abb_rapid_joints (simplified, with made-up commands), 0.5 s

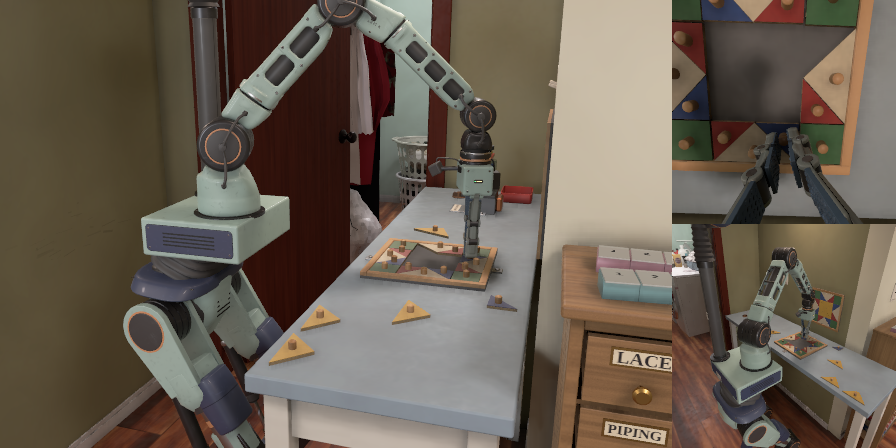R joints -20 36 -3 98 2 46 -1, 519 154 38, 0 0 -100, -28 96 0, 11. Torso joints 337. Base. Camera 668 -1214 461, -30 92 -27, 95 31 0
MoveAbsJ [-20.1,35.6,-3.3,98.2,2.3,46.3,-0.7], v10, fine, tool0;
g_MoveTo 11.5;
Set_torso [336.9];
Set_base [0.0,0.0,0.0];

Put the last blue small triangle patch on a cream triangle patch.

g_MoveTo 27.7;
